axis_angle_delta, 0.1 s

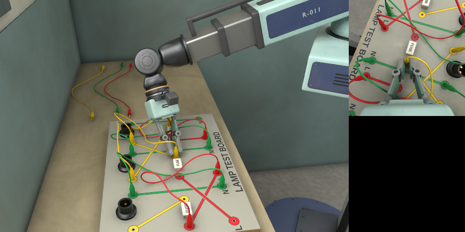R 414 390 22, -46 34 -82, 60 80 0, 11. Base. Camera 119 967 528, 38 -76 -53, -90 -44 -2

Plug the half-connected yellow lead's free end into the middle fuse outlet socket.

position: 0.0 -0.1 0.0; rotation: 0.44 -0.90 0.00 0.5; gripper: 2.6
base: 0.0 0.0 0.0
